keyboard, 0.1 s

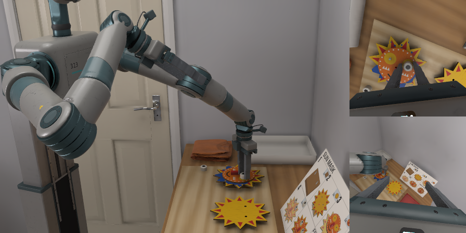R 30 271 1115, 74 63 26, 41 -11 -90, 128. L 255 803 1496, 0 100 0, 36 0 -93, 38. Base. Camera 861, -2 33 94, 100 5 0

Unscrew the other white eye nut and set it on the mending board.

L> f1 e12 z8
